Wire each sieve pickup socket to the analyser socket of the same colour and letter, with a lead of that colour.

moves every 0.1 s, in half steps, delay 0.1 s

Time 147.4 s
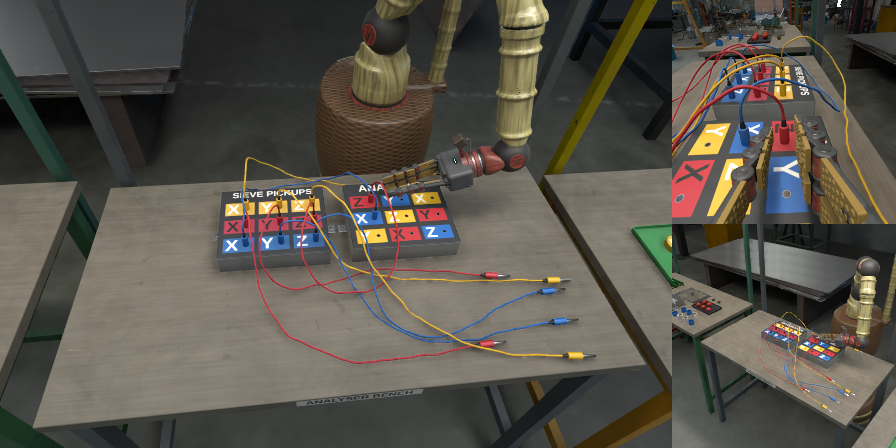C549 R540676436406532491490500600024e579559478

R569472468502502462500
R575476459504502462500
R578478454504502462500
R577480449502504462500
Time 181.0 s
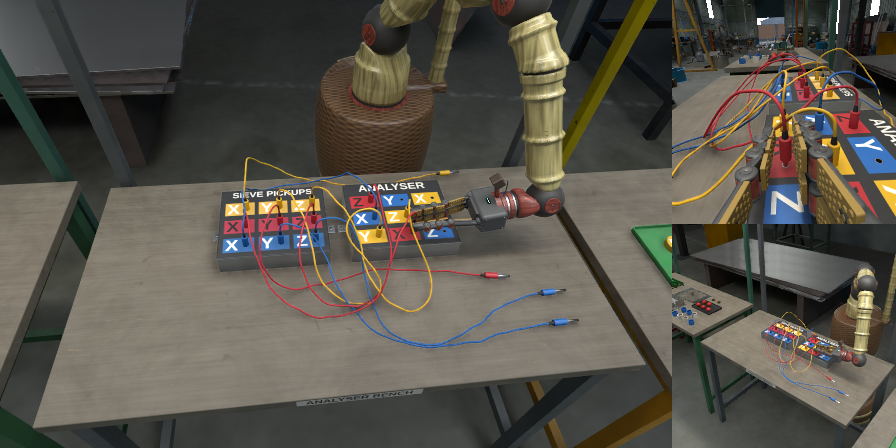C549 R550677410402517490490500600019e587577464

R494486501
hold
hold
R500498502500500500488
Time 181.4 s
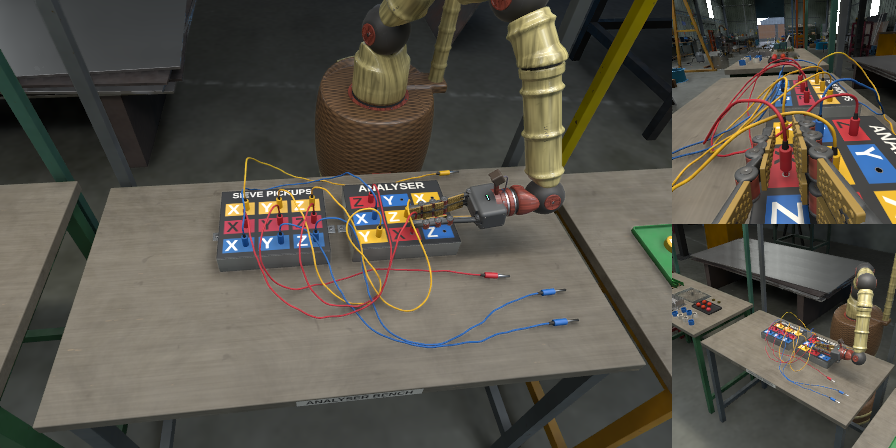C549 R550676410402517490490500600019e586576464

hold
hold
hold
hold
hold
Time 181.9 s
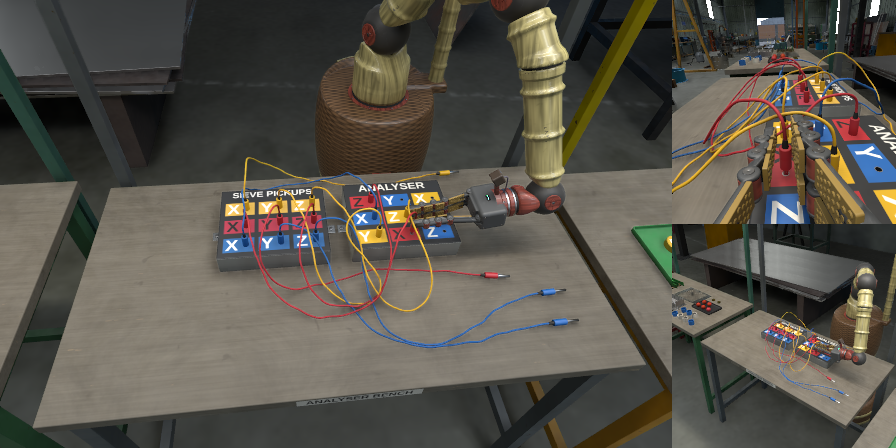C549 R550676410402517490490500600013e586576464

hold
hold
R498496500500500500497
hold
hold
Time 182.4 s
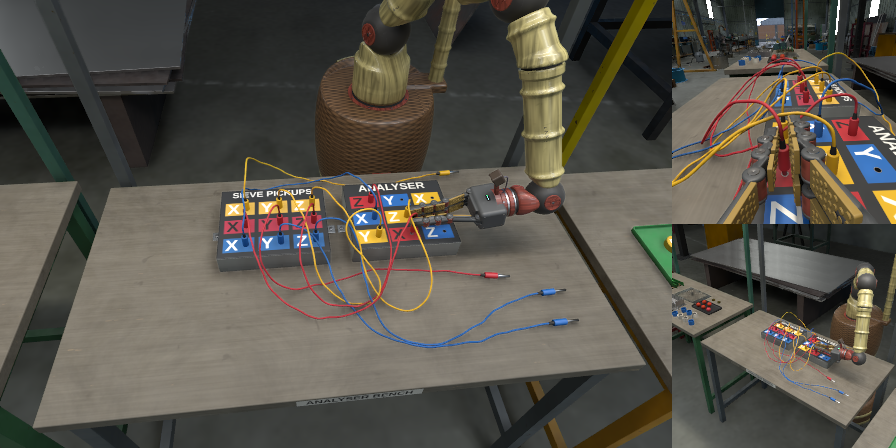C549 R550676410402517491490499600009e586576464

hold
R498506502498498498500
R498514502
R498524502499500496500
R498532500501500494500
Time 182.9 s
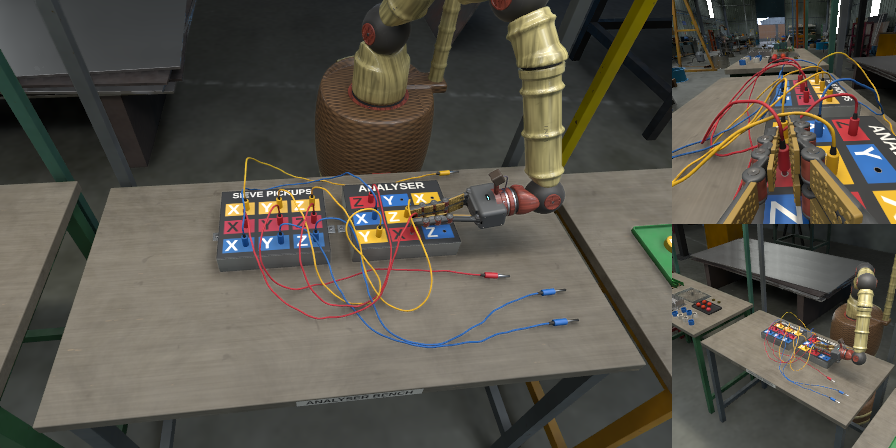C549 R550676410402517490490500599009e586576464

R496538499502500492500
R496542499500498492504
R498524500499498494500
hold
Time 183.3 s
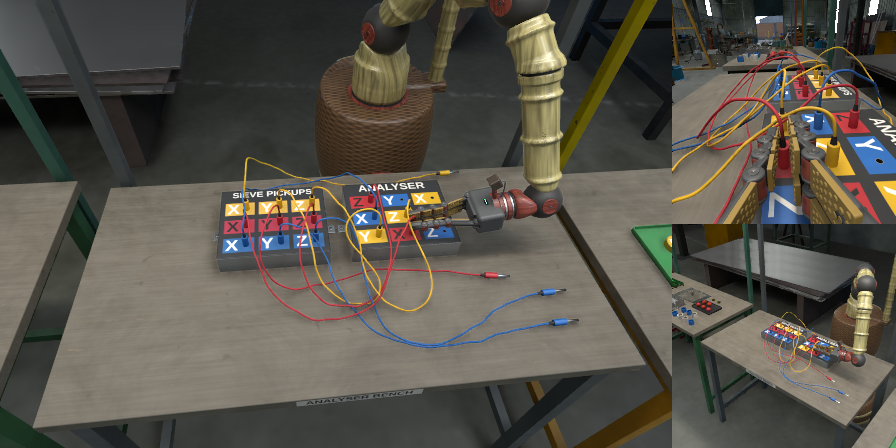C549 R550679410402517491491500600010e587579462

hold
hold
hold
R498512500501500496500
R500500500500500500514
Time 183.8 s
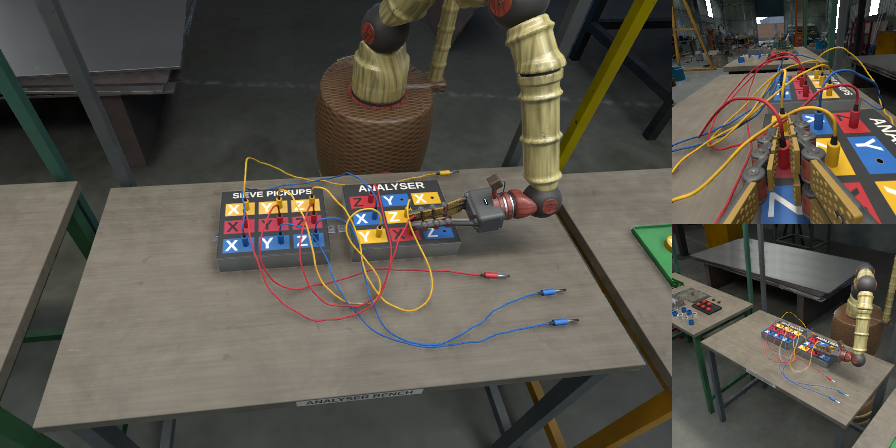C549 R550679410402517491491500600010e587579462

R500498500
R500498502498498498500
hold
R503496505
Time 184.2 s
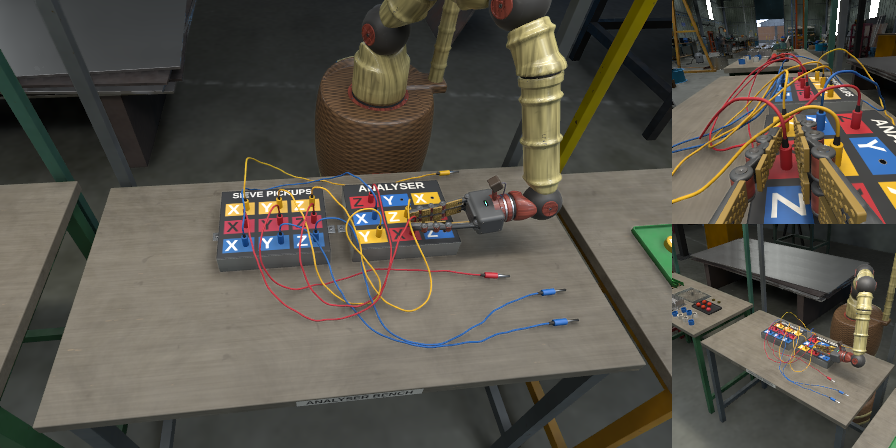C549 R550679410402516490490500600022e587579462

R518494504501500496500
R534490505500500492500
R543480508502500482500
R545472508503500470500
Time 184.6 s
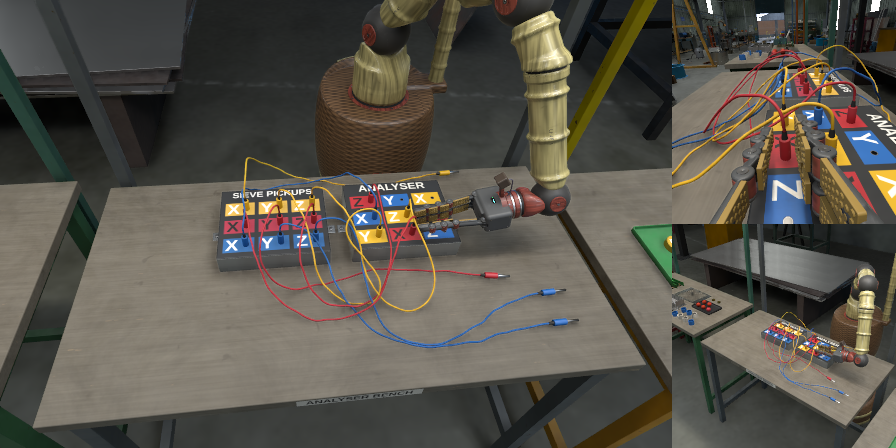C549 R555679410403520490490500600024e588578464

R549468503504500464500
R548470494504500462500
R551474485504500462500
R552476477504500462500
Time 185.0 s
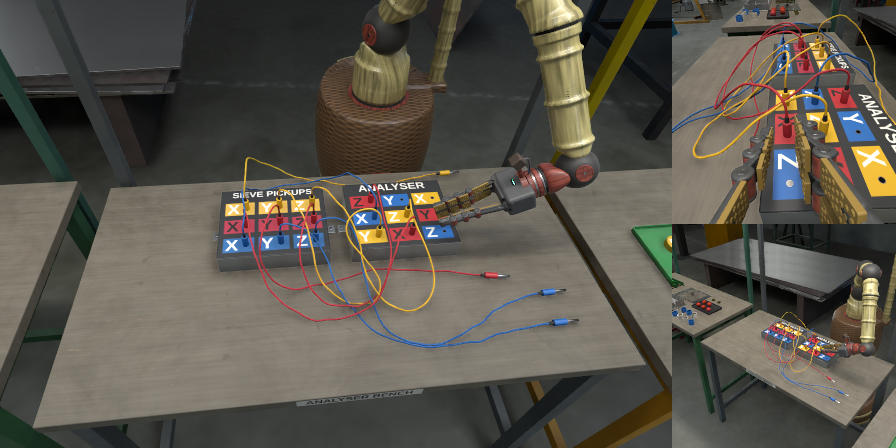C549 R567672409413548491490500599024e585562473

R553478473504502462500
R552480470502502462500
R552482469502500462500
R552482469502500462500
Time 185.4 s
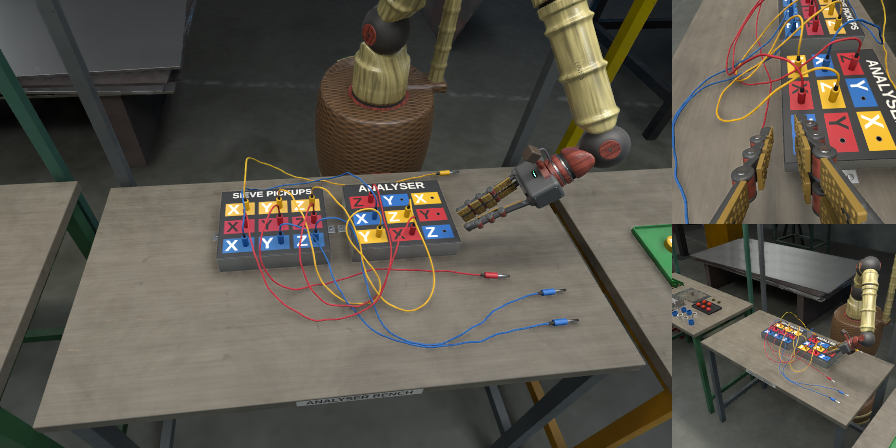C549 R577669404426567493490500600024e581557475

R552484469504500462500
R550488468504500462500
R551492466504500462500
R548496468502500462500
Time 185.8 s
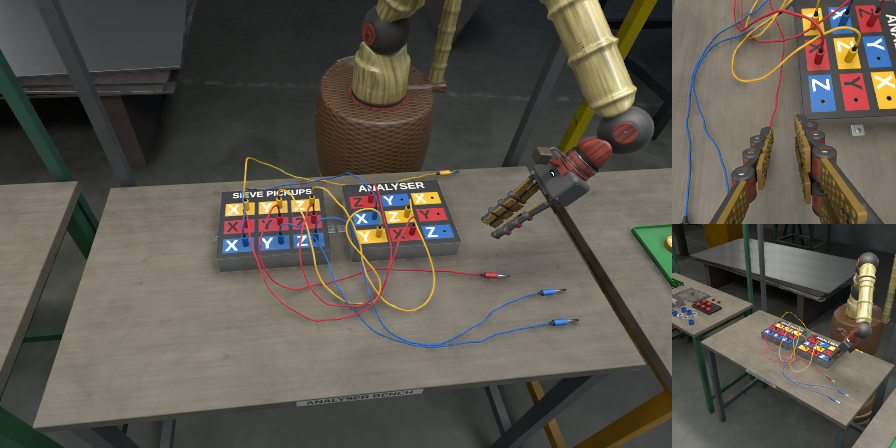C549 R589667396448585495490500600024e577552475

R548500468502500462500
R550502470504500462500
R550506470504500462500
R550510468502500462500
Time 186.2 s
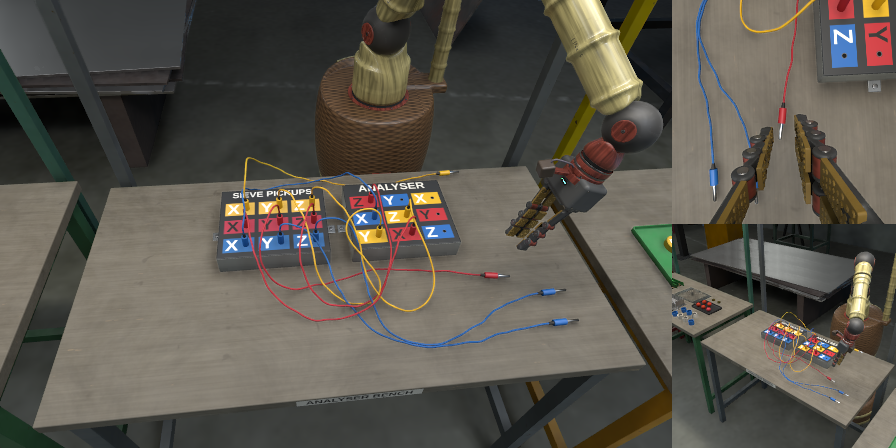C549 R601667388476597498490499600024e573552471

R548516468502500462500
R548522470504500462500
R545530473504500462500
R540538476503500466500
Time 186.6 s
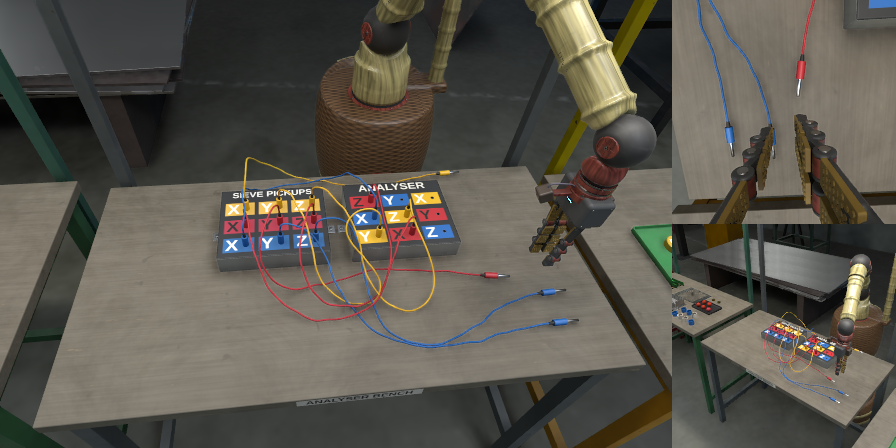C549 R611671382499600500490499600024e571554467

R529538482502500474500
R519530490500500482500
R506516499500500490500
R499504504
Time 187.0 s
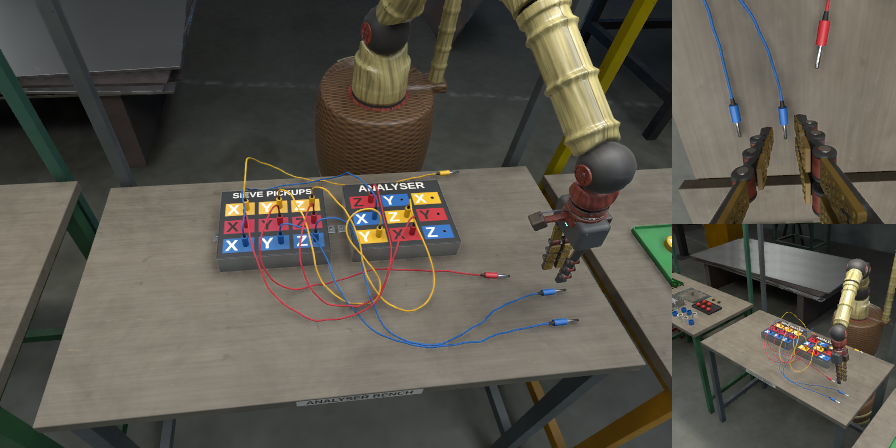C549 R617678378516599502490500599024e569559462

hold
hold
hold
hold
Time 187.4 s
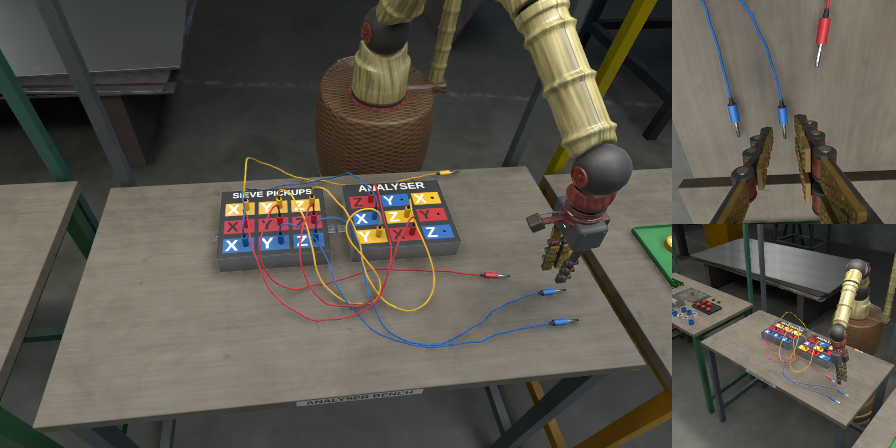C549 R617679378517599502490500599024e569560462

R497498503
hold
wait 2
R497510503
R495524503500498500500
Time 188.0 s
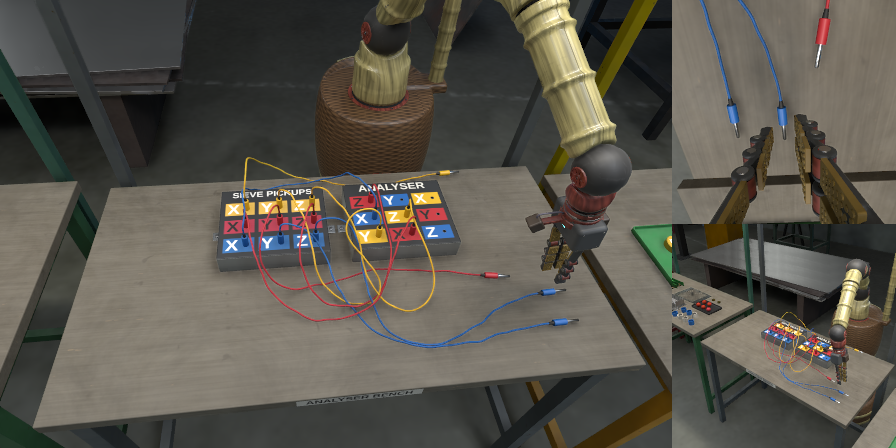C549 R617679378517599502490500599024e569560462

R495542503500494500500
R496550501500494500500
R496554501500496500500
R496546501
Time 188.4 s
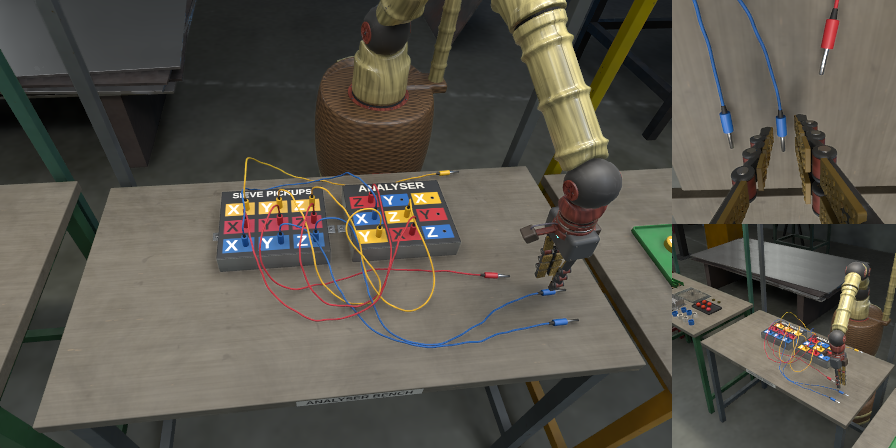C549 R617688378516599503487499599024e570564459

R495532503498498500500
R498518502498498500476
R498510502
R498506502
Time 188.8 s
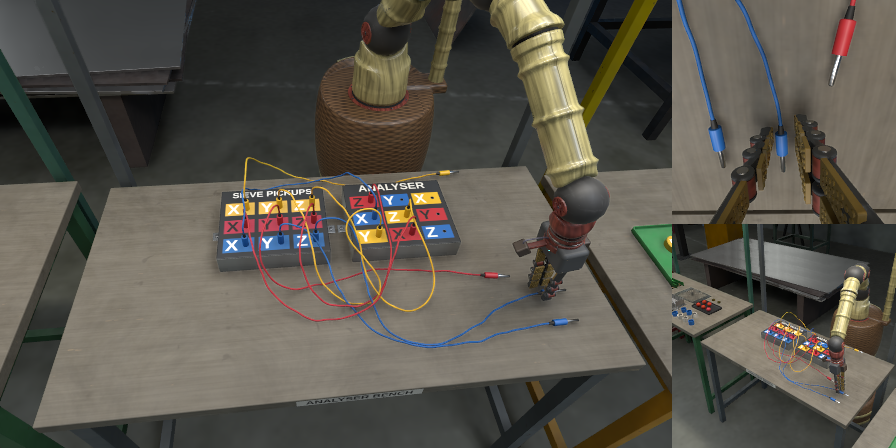C549 R616696378516599503485500599024e571568457

hold
hold
hold
hold
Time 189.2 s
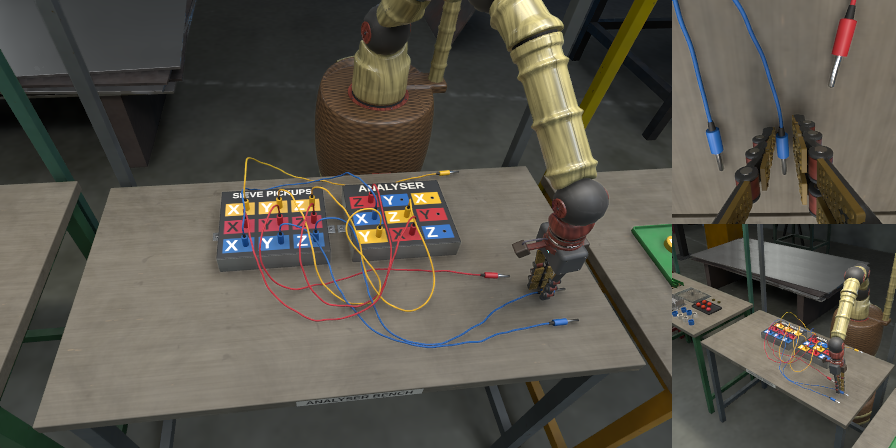C549 R616697378516599503485499599015e571569456

hold
hold
R493482503500500502500
R487464501498500508500
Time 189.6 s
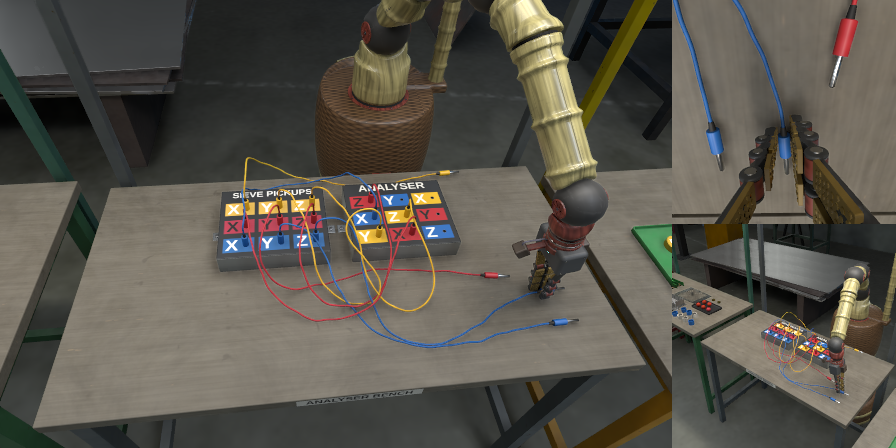C549 R616697378516599503485499599013e571568456

R473442502496500520500
R460432505495500530500
R453428508494502536500
R449434509495502540500
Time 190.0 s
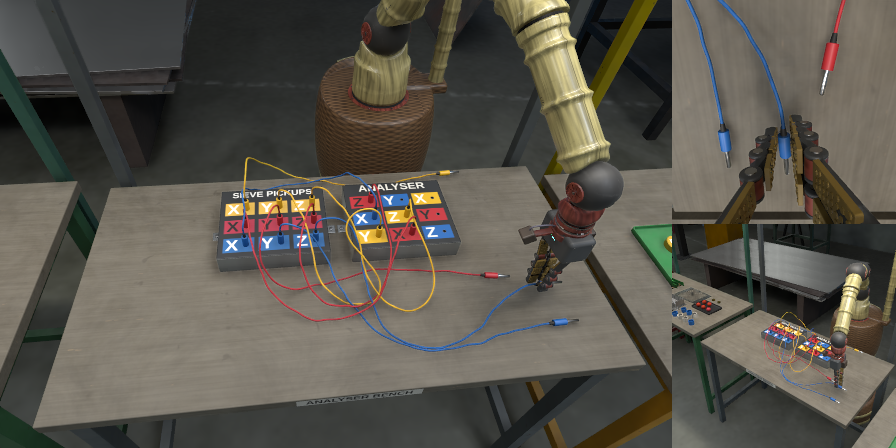C549 R610685378501600500485500599013e572561462

R450440511495502540500
R450446513495502540500
R451452518495502540500
R451452518495502542500
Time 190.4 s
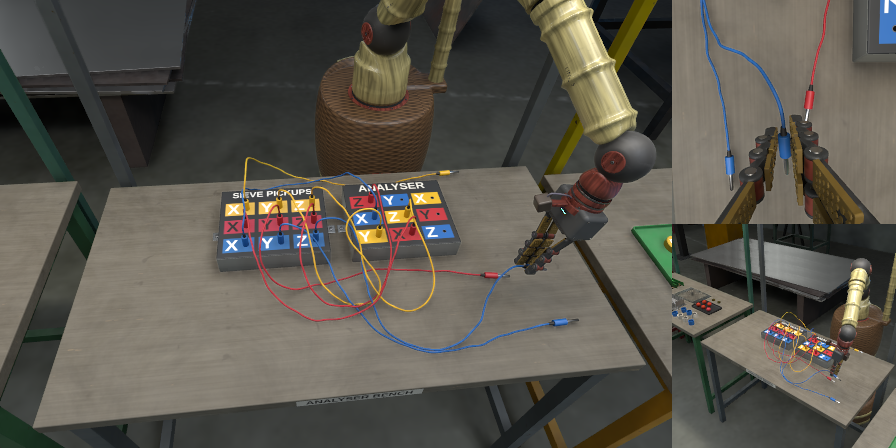C549 R601675380477597497487500599013e574558465

R452456520495500542500
R456462523495500540500
R459468528495502540500
R462474533495502540500
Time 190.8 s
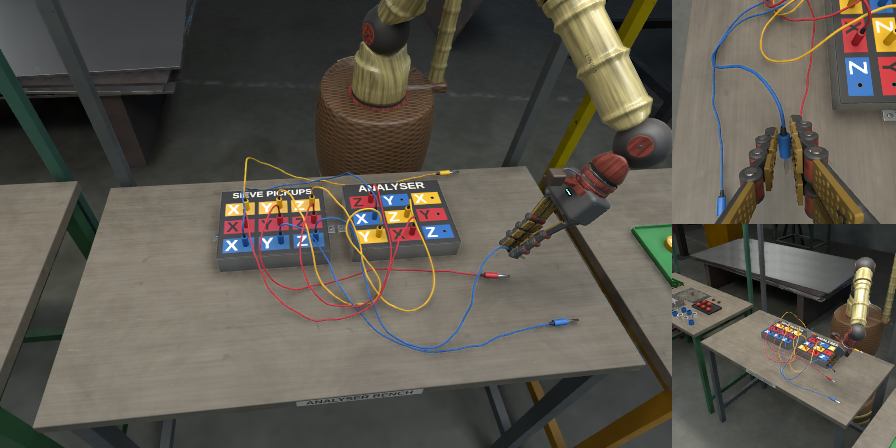C549 R591666385448585493487500599013e579557469

R469482538495502540500
R474488543495502540500
R479494549497502540500
R482500553497502540500
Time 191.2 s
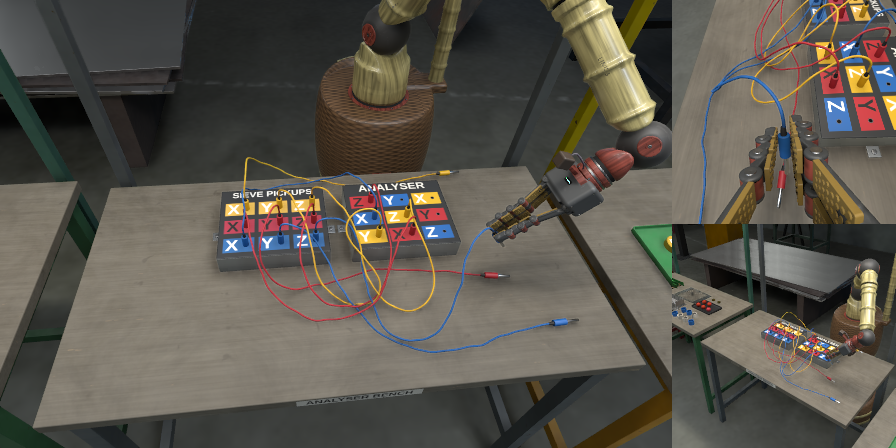C549 R586663391428569491488501599013e584559471

R485506556495502540500
R489512559495502540500
R485514558495502540500
R476518554496502538500
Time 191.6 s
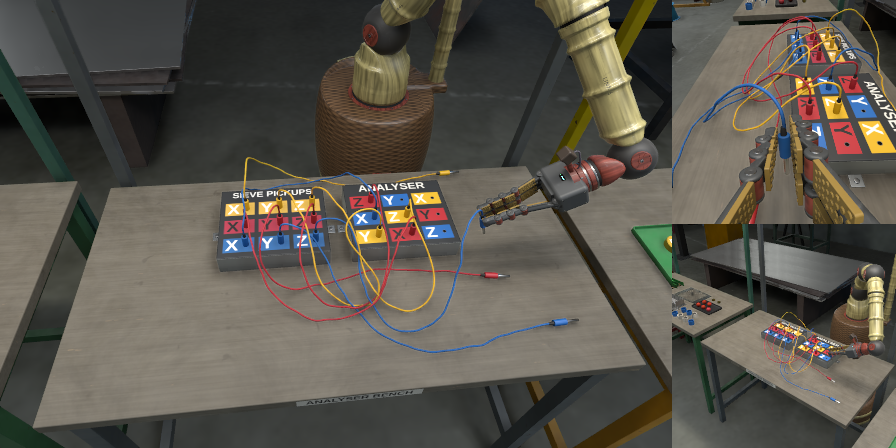C549 R583664403411545490489500599013e592566472

R461522545497502534500
R449522534498502528500
R451518520498502518500
R459512507500500510500
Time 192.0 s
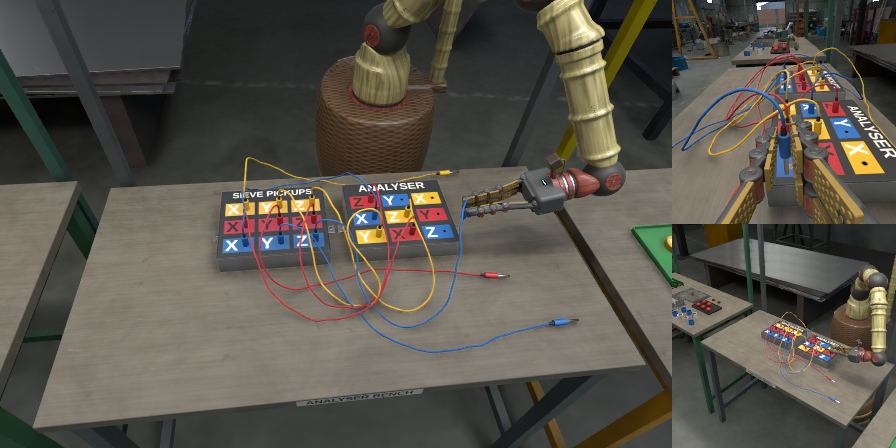C549 R577669412403522490490500599013e597575470

R475504501
hold
hold
hold
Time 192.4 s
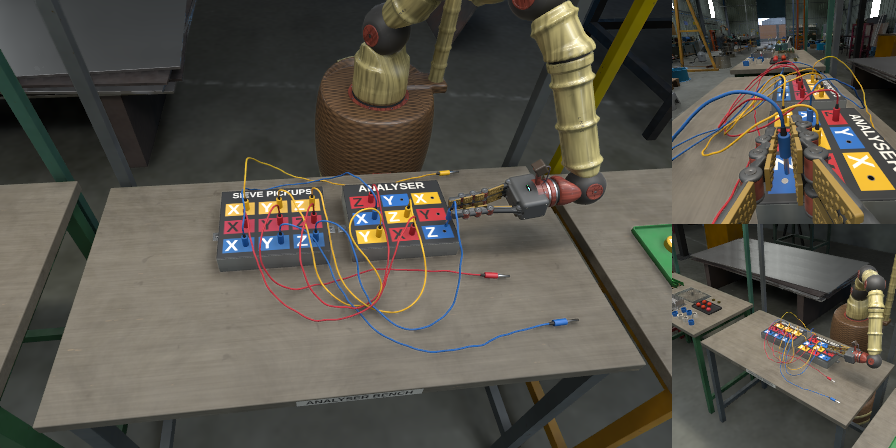C549 R571671412402517490490500599013e596577469

hold
Re500516498
hold
hold
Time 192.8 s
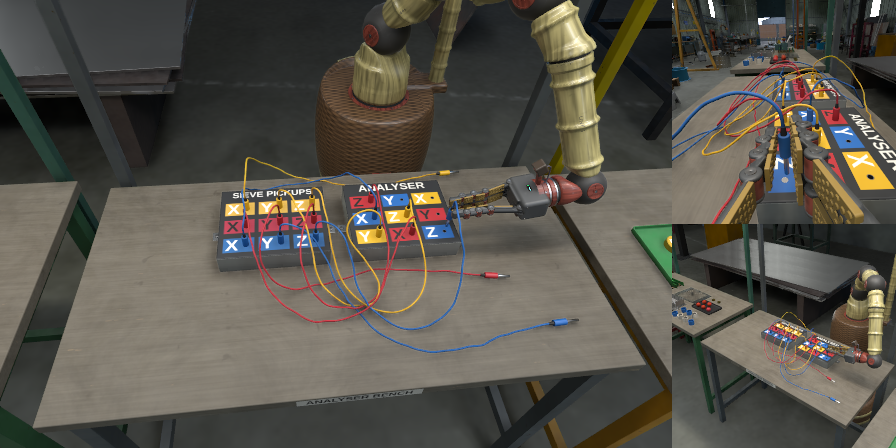C549 R572671412402517490490500599013e596577469

R494504501
R492510498
R495514497
R498514500
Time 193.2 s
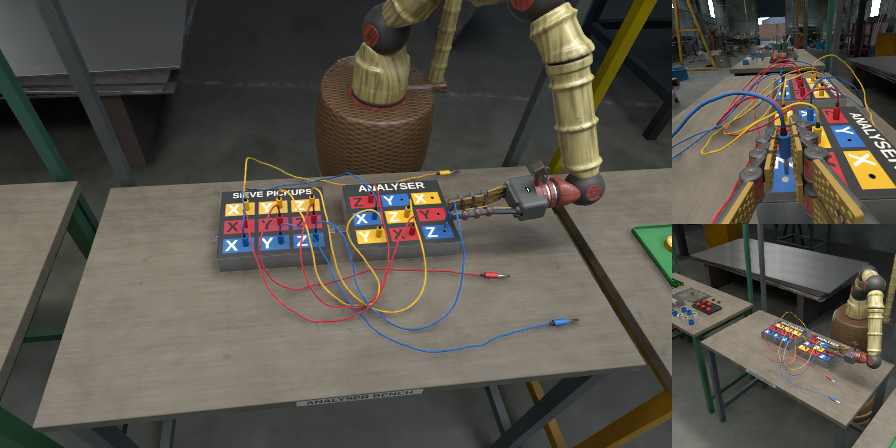C549 R571672412402517490490500599013e596578468

R498516502
R497520503
R497522503
R498520502
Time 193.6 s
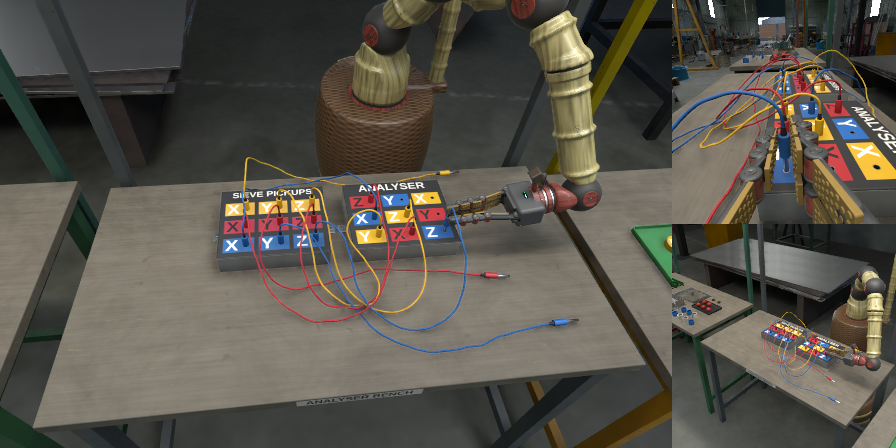C549 R571676412402517490490500599013e597581467

R496522501
R496518501501500496500
R496520501499500494500
R496524501
